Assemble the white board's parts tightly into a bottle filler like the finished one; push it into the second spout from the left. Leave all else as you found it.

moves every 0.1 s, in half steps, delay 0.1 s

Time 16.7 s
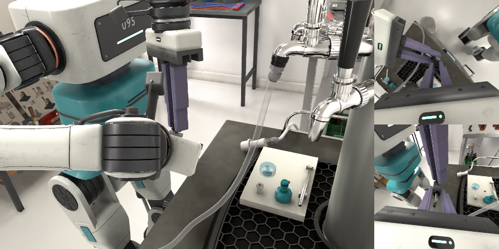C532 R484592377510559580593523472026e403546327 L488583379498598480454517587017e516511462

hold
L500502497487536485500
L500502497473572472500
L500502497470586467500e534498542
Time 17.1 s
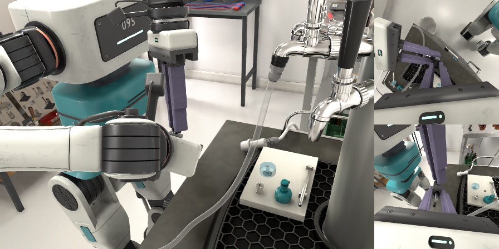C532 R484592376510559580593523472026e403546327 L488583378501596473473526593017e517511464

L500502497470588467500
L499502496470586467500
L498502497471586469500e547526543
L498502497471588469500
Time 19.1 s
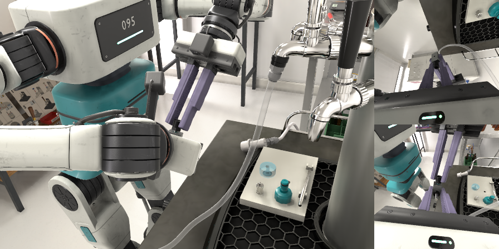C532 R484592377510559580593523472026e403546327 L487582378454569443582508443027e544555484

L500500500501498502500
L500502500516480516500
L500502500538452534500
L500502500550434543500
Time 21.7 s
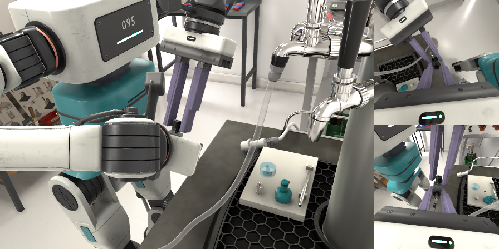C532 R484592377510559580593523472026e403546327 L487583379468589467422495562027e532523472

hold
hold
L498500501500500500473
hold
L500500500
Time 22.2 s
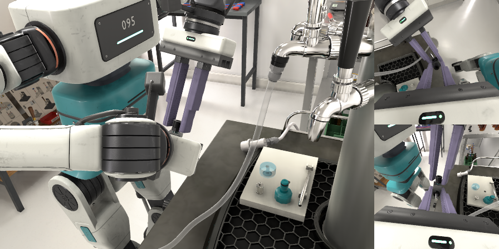C532 R484592377510559580593523472026e403546327 L487583378468589467422495562027e532523472

hold
hold
hold
L500500500497512495500
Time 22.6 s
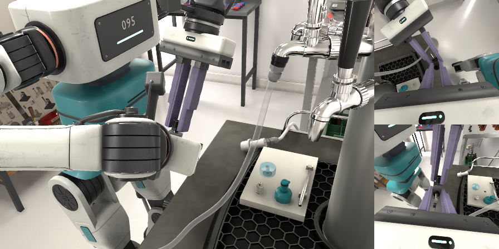C532 R484592377510559580593523472026e403546327 L487583378468589467422495562018e532523472

L500500500483546483500
L500500500472578471500
L501500502469590466500e509526496
L500500500469590466500
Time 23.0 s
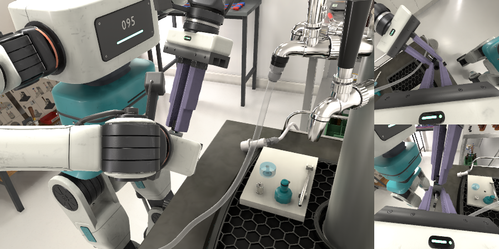C532 R484592377510559580593523472026e403546327 L487583378469589467446513583018e533526472

L500500500470590467500e507524495
L500500500470592467500
L500500500469592466500
L500500500467592467500e505520497
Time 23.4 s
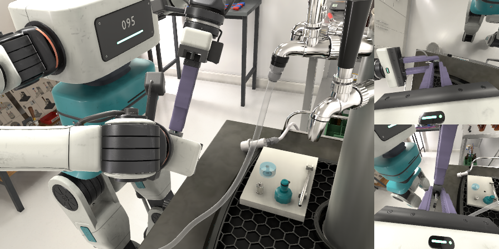C532 R485592377510559580593523472026e403546327 L487583378469589467517540590018e535531471

L500500500469592466500
L500500500469590466500
L500500500469590466500
L500500500469590466500e500516493
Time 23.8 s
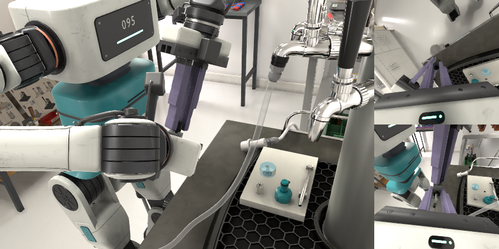C532 R484592377510559580593523472026e403546327 L487583378468589467578544545018e536536470

L500500500469592466500
L500500500467592467500
L500500500467590467500e500512497
L500500500469590466500
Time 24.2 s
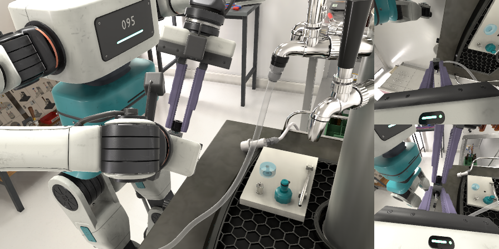C532 R484592377510559580593523472026e403546327 L487584378468589467593523473018e536541468

L498498501469592466500
L499500498467592467500
L500500500467592467500e500512497
L498500501467590467500
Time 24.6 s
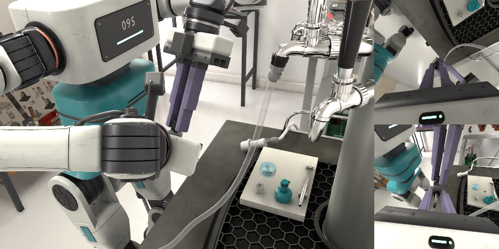C532 R484592377510559580593523472026e403546327 L487584378469589467555489417018e536544467

L498500501467590467500
L498500501469592466500e499506498
L500500500469592466500
L498500501469592466500
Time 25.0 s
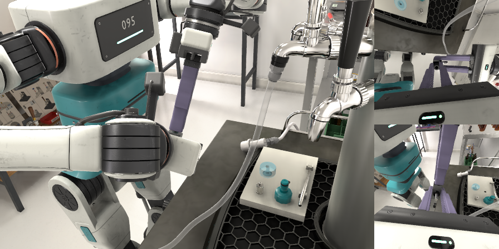C532 R484592377510559580593523472026e403546327 L487584378469589467484460410018e536546467

L498500501469592466500
L498500501469592466500
L500500500470590467500e500506500
L500500500470590467500
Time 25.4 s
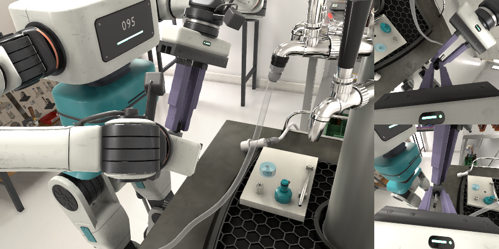C532 R484592377510559580593523472026e403546327 L487584378469589466423456455018e536549466

L500500500469592466500
L498500501472580471500
L498500501484544484500
L500500503495514493500
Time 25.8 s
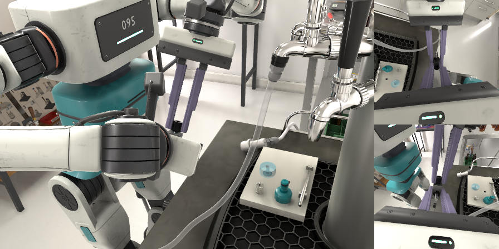C532 R484592377510559580593523472026e403546327 L487584378468589467406475522018e535551465

hold
L500500500
L500500500501500502510
hold
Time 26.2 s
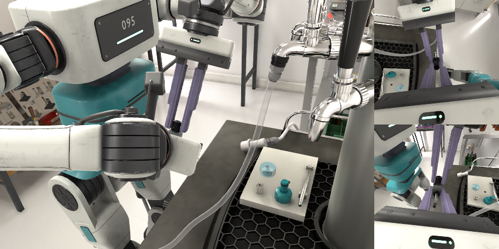C532 R484592377510559580593522472026e403546327 L487584378469589466407478529018e535551465

hold
hold
hold
hold
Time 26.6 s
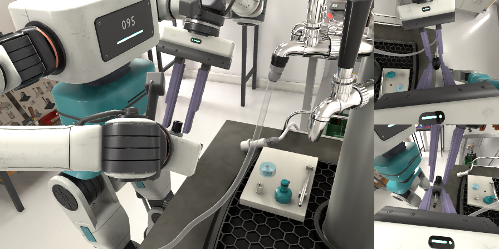C532 R485592377510559580593523472026e403546327 L487584378468589467407477529028e535552465

L500500500505488504500
L500500500517452517500e501488502
L500500500528420529500
L500500500533408533500
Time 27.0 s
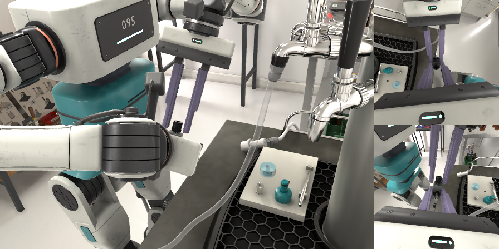C532 R485592377510559580593523472026e403545327 L487584378468589467405471512028e535550465

L502500499534406535500
L502500499534406535500e503486508
L501500502534406535500
L501498502534404535500
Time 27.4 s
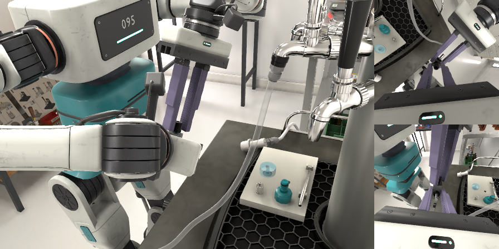C532 R484592377510559580593523472026e403545327 L487584378468589467433454441028e536548466

L500500500533404533500
L500502500534406535500
L500500500532406536500e502484506
L500498500532406536500
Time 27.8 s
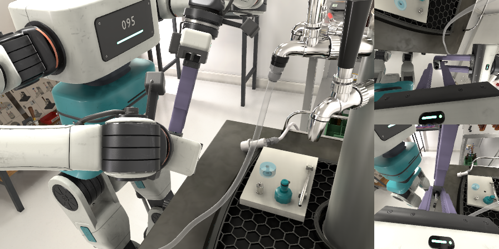C532 R484592377510559580593523472026e403546327 L487584378469589467503466406028e536547467

L498500501534406535500
L500500500534406535500
L500500500534406535500e498482501
L500500500534406535500
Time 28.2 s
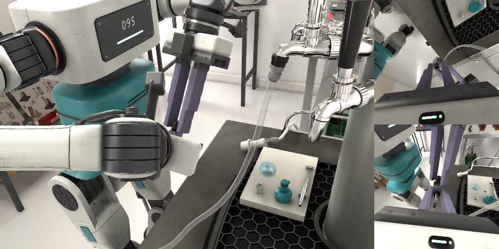C532 R484592377510559580593523472026e403546327 L487584378469589467571499430028e536543468

L500500500532406536500
L500500500532406536500e500480507
L500500500534406535500
L500500500534406535500
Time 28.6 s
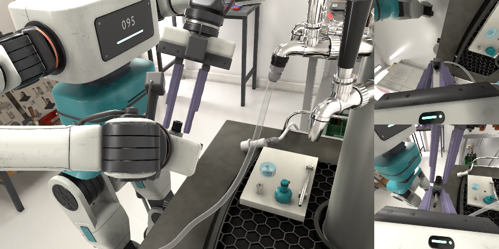C532 R485592377510559580593523472026e403546327 L487584378469589466595532497028e536539469

L500500500534408535500
L501500502534406535500e497478507
L498498501532406536500
L500500500532406536500
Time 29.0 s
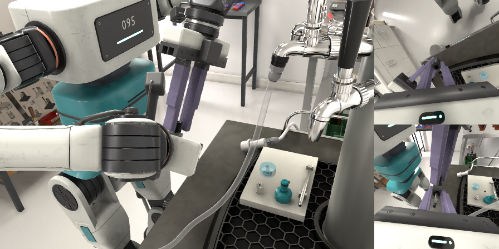C532 R485592377510559580593523472026e403546327 L487584378469589467560545566028e535535470

L500500500534406535500e493474505
L500500500534406535500
L498500501534406535500
L500500500532406536500e492472506
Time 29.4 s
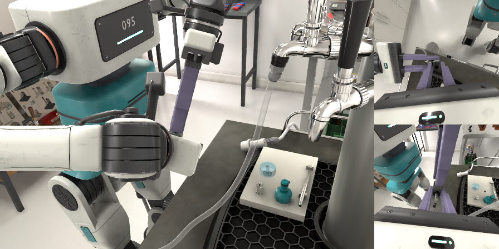C532 R484592377510559580593523472026e403546327 L487584378469589467488531594028e534530471

L500500500531406534500
L500500500533406533500
L500500500529418531500
L500500500517454517500
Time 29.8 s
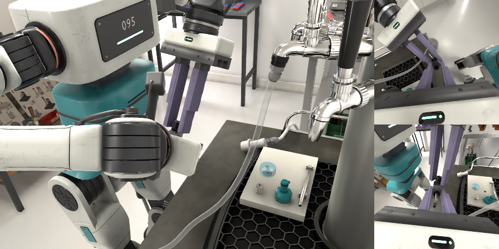C532 R484592377510559580593523472026e403546327 L487584378469589467423497564028e532524472

hold
hold
L500498500500500500473
hold
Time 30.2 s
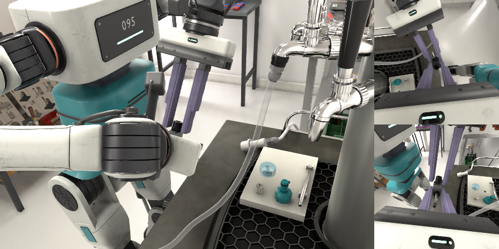C532 R484592377510559580593523472026e403546327 L487584378469589467413487547028e531522472

hold
hold
hold
hold
hold
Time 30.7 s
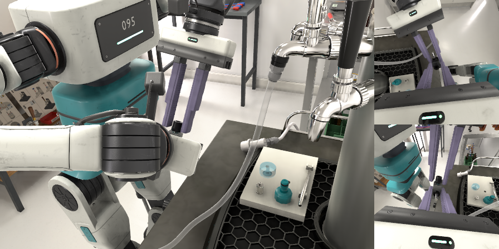C532 R484592377510559580593523472026e403546327 L487584378469589467413486547024e531522472

hold
L500500500500502500500
L500500500490528490500
L500500500476564476500e509516499
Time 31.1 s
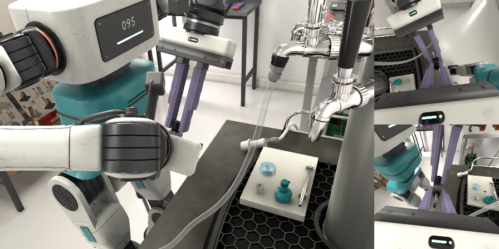C532 R484592377510559580593523472026e403546327 L487584378469589467414488550017e531522472

L500502500468586468500
L498502501468590468500
L500502500470590467500e507524495
L500500500469592466500
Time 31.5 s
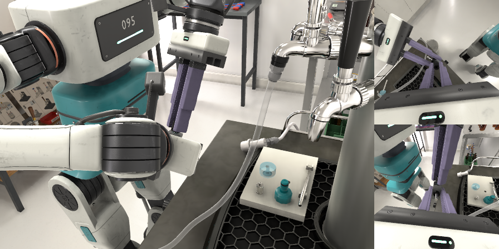C532 R484592377510559580593523472026e403546327 L487584378469589466461520590017e534528472

L498500501469592466500
L498500501469592466500
L500500500470592467500e504520495
L500502500470592467500
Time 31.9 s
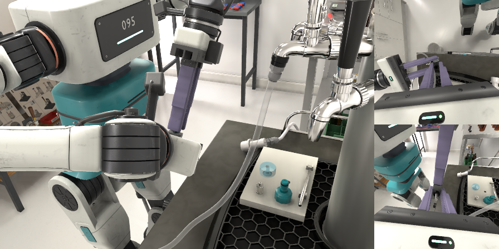C532 R484592377510559580593523472026e403546327 L487584378469589466534544583017e535533471

L500502500469590466500
L498502501469590466500
L500500500469592466500e499516491
L500500500469592466500
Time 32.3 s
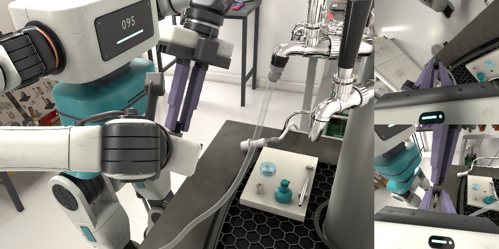C532 R484592377510559580593523472026e403546327 L487584378468589467590539519017e536539469

L500500500469590466500
L500500500469590466500e499512496
L500500500469592466500
L500500500466592465500
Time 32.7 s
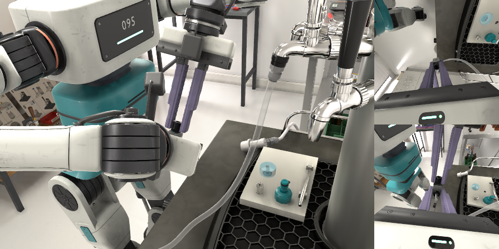C532 R485592377510559580593523472026e403546327 L487584378468589467589516457017e536542468

L500500500466590465500e500510497
L500500500469590466500
L497500500469592466500
L499502498467592467500
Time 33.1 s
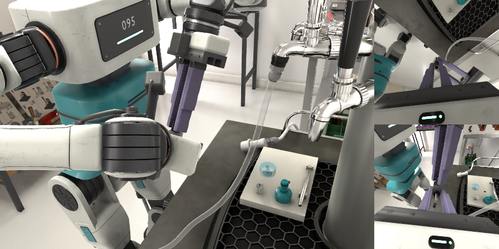C532 R484592377510559580593523472026e403546327 L487584378469589467539481410017e536544467

L500502500467590467500e500512497
L498500501467590467500
L498500501469592466500
L500500500469592466500e499508498
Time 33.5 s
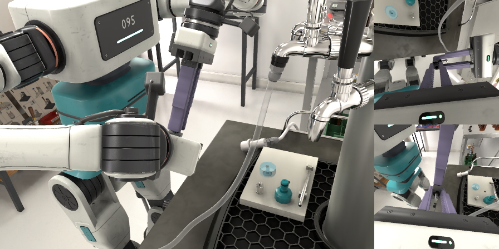C532 R484592377510559580593523472026e403545327 L487584378469589466467457416017e536548467

L500500500468592468500
L500500500470592467500
L498500501469590466500e499502498
L498502501467590467500
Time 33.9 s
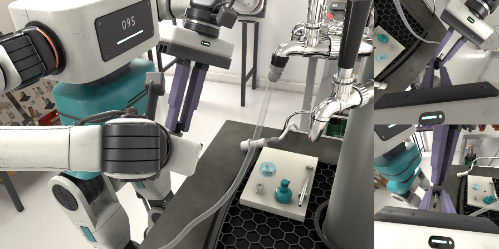C532 R484592377510559580593523472026e403546327 L487584378468589467414458470017e535550466

L500500500478564476500
L500500500490526490500
hold
hold
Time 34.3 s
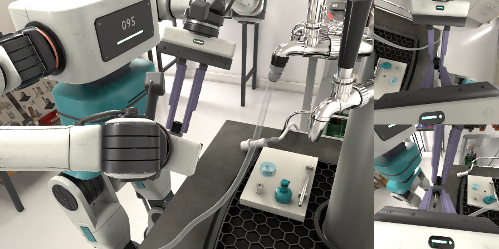C532 R484592377510559580593523472026e403546327 L487584378469589466405470510017e535551466

L500500500502500499510
hold
hold
hold
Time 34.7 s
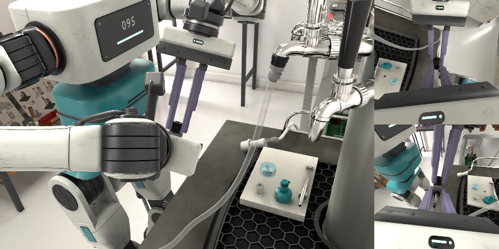C532 R484592377510559580593522472026e403546327 L487584378469589467405470510018e535550465

L500500500501498502500
L500500500511470512500
L500500500524430524500
L500500500533408533500e501488502
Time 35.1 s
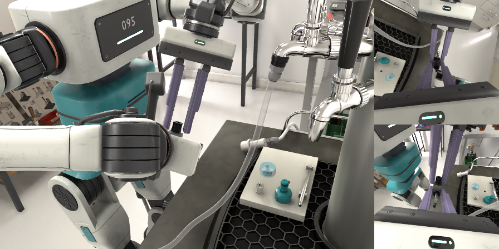C532 R485592377510559580593523472026e403546327 L487584378469589467407464492027e535551465

L500500500532404536500
L500500500532404536500
L501502502535402536500e502486506
L502500499535402536500
